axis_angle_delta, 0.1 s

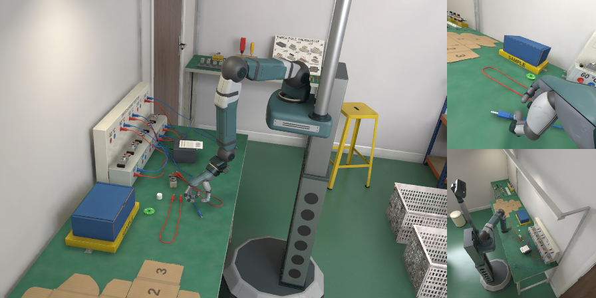R 361 385 838, -13 42 -90, 95 31 0, 12, tips 18 28 107, 18 66 108, 6 44 74. Base. Camera 48 1718 1824, 15 -87 -47, -97 -21 8

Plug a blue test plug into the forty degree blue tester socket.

position: -0.4 0.5 -0.7; rotation: -0.02 0.00 1.00 0.5; gripper: 1.2; thumb: 0.0 0.0 0.1; index: 0.0 0.0 0.0; middle: 0.0 0.0 0.0
base: 0.0 0.0 0.0
